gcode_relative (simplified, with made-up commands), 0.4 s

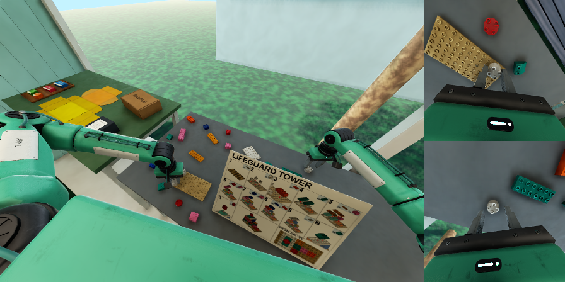R 636 -369 52, 1 -1 -100, -27 96 -1, 48. L 379 270 49, -1 0 -100, -31 95 0, 30. Base. Head 15 48. Camera 131 20 671, 64 17 -74, 26 -97 0

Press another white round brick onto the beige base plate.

T2 G91 G1 X0.2 Y-0.3 Z-4.9 A0.0 B0.0 C0.0 S0.2
